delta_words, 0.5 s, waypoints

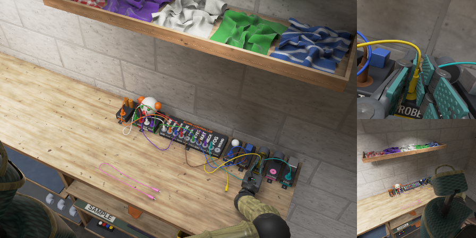R 381 1328 899, 43 0 90, 90 0 -43, 11. Camera 2249, 0 75 66, 100 0 0

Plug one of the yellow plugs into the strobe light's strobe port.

R right 1 down 18 tipaway 0 close 11
